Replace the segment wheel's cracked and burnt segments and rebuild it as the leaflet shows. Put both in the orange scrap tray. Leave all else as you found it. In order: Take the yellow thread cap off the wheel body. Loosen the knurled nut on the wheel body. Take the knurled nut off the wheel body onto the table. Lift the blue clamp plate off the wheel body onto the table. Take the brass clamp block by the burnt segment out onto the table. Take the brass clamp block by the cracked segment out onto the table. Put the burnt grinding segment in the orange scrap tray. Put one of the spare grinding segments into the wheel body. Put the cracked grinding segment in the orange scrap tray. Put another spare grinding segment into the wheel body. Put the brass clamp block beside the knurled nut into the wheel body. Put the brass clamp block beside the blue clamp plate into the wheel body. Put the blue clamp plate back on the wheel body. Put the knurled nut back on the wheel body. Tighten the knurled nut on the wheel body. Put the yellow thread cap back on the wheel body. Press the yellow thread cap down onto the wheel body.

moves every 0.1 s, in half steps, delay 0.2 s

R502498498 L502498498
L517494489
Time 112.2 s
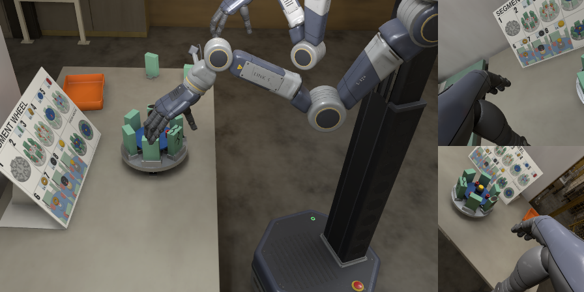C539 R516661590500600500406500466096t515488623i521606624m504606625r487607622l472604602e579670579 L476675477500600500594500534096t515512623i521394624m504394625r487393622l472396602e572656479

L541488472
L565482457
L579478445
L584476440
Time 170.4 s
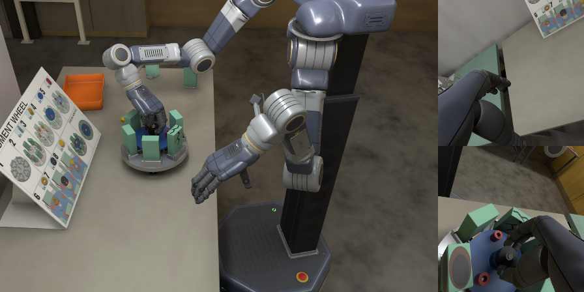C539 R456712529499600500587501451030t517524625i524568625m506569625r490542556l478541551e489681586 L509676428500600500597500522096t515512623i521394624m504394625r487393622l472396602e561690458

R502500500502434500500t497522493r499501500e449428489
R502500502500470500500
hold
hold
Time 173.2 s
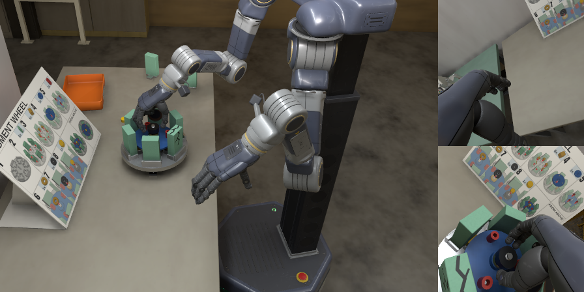C539 R456711529501600499401501483044t515517625i524577626m506576625r490540566l479539560e517696597 L509676428500600500597500522096t515512623i521394624m504394625r487393622l472396602e561690458

R502498500
hold
hold
hold
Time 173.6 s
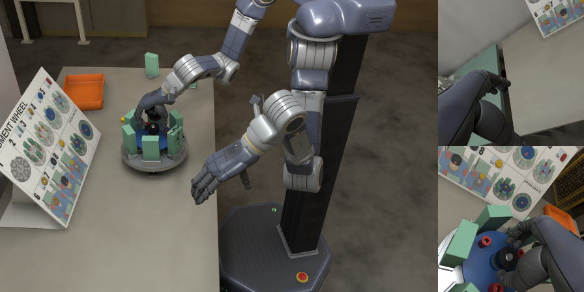C539 R456711529500600499402500519044t515517625i524577626m506576625r490540566l479539560e510694590 L509676428500600500597500522096t515512623i521394624m504394625r487393622l472396602e561690458

hold
R502500500
hold
R502500502
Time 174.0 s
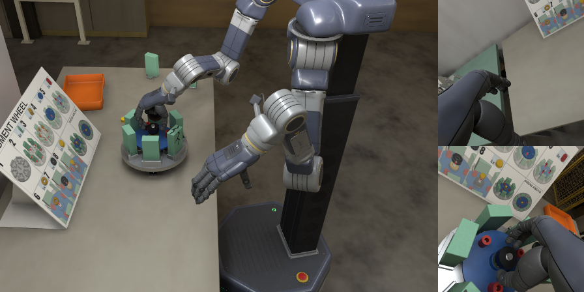C539 R456711529500600499402500518044t515517625i524577626m506576625r490540566l479539560e510694590 L509676428500600500597500522096t515512623i521394624m504394625r487393622l472396602e561690458

R502500502
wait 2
Rt500505500i500494500m500495500
R502498502500498500500
R502498502500496500500t500505500i500494500m500495500
R502500502500494500500t499505500i500494500m500495500
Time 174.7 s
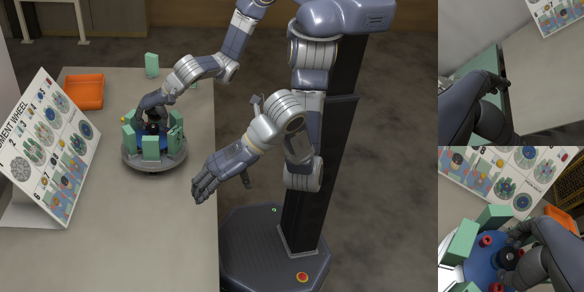C539 R456712528500600500402500518039t516519625i524573626m506574625r490540566l479539560e510694590 L509676428500600500597500522096t515512623i521394624m504394625r487393622l472396602e561690458

R502500502500490500500t499500500i500494500m500495500
R502498502500484500500t500504499i500497499m500498499
R503500503500464500500t501513497i499494498m500496498r500501498l500501498e513506525
R503500503500442500500t501522494i499491497m500493497r500500497l501500497
